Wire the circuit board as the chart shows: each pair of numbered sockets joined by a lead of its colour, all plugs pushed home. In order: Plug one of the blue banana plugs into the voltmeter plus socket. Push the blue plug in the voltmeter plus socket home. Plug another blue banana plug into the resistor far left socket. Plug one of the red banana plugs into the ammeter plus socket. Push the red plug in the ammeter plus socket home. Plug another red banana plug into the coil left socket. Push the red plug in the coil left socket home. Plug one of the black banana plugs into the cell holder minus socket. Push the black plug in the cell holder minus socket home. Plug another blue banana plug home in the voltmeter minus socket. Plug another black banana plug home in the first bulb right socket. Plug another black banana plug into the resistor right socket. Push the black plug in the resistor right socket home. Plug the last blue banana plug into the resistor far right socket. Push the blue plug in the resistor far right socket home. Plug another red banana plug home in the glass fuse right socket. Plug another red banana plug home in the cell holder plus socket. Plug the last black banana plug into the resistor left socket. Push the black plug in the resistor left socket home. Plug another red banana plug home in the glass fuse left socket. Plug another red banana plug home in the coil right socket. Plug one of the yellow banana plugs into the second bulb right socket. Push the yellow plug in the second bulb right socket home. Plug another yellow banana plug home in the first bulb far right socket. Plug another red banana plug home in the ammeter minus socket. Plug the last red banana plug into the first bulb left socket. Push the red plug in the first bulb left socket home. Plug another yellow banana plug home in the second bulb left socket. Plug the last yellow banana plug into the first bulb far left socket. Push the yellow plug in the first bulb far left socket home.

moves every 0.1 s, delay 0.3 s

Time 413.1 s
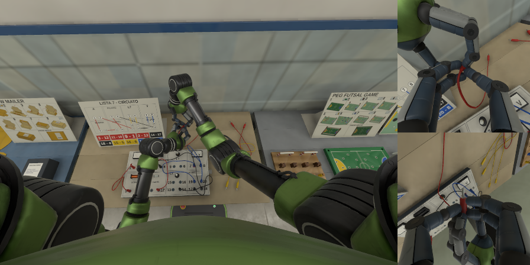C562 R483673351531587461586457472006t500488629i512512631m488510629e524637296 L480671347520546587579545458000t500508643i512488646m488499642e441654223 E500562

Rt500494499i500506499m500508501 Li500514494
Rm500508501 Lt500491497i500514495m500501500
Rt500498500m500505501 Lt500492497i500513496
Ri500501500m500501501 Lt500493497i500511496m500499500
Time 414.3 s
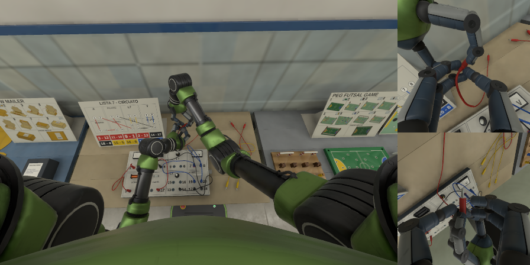C562 R483672351531587461586457472022t500480629i512519631m488519630e524637297 L479671347520546587579545458000t500506643i512487647m488502642e441654222 E500562

R541529523510506506500t500501501i500498501 L497500477477481492500
R552540524512507507500t500502500i500498500m500499500 L499502476472477491500
R557546524513508507500t500499500i500501500 L500503477471474491500
R559549524514508507500t500499500i500499500 L500503479473475492500
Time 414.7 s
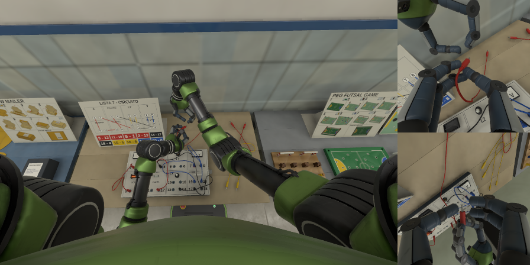C562 R486672357528589463586460468016t500483629i512517630m488516630e526636299 L478670342516553584583539460000t500506643i512487647m488502642e440653219 E500562

R559550524514508507500i500500501 L500503482476478493500
R559550524514508508500i500499500 L500502487483483495500
R559550524514508508500 L500501492489489496500
R559550524514508508500 L500501495494494498500
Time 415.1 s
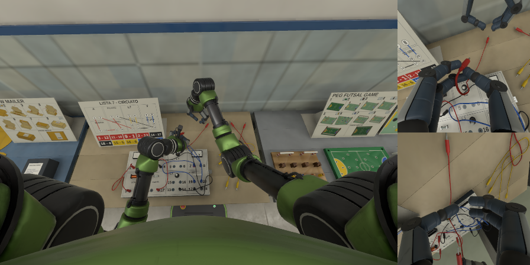C562 R500683364519594472586470458015t500484629i512516630m488515630e538643293 L477671335504573569593522472000t500506643i512487647m488502642e439654223 E500562

R557549523514508507500
R549543520513507506500
R540535515510506505500 Lt500480489i500528485
R526523510507504503500
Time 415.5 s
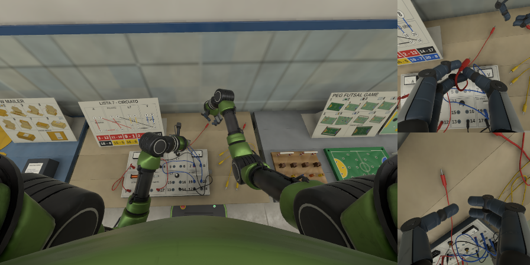C562 R521702374507599487583487446015t500483629i512515630m488515630e548648287 L476672331497585553598512487000t500506643i512487647m488502642e439655226 E500562

R515513506
R506506502503501501500
hold
R500501499501500500500
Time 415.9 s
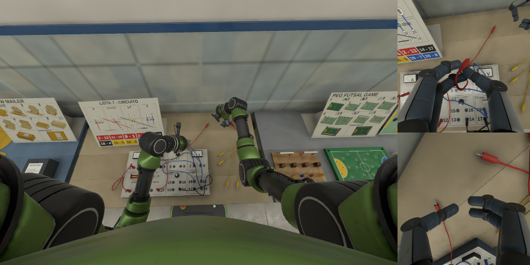C562 R535714380500600498579498439015t500483629i512515630m488515630e553649285 L476672330497585552599511488000t500507643i512488646m488502642e439655226 E500562

hold
hold
B500501500
B500509500
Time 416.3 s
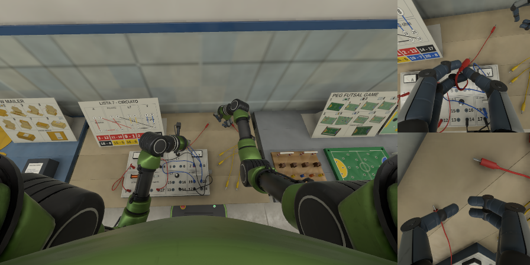C562 R537715381500600500579500438015t500483629i512515630m488515630e554649285 L476672330497585552599511488000t500507643i512488646m488502642e439655226 E500562

B499524500
B499539499
L494501499 B499547499
B499547500
B499539500
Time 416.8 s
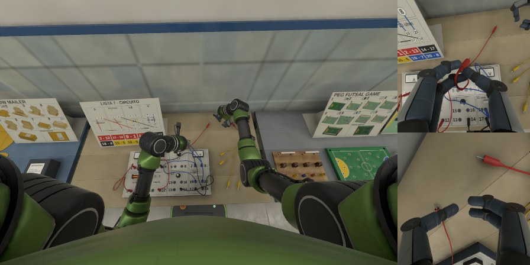C562 R536715381499600500579501438015t500483629i512515630m488515630e550649284 L476672330496585552599512488000t500507643i512488646m488502642e435655226 E500562

Lt500481490i500529484 B500523500
hold
hold
hold
